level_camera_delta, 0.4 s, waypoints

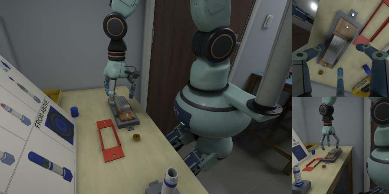R -94 258 493, 0 100 0, -92 0 -39, 91, tips 0 -53 147, 46 26 146, -46 27 146. Base. Camera 337, 3 45 89, 100 -7 0

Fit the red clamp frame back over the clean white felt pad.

R485496383500498500501t500499500i500501500m499500500
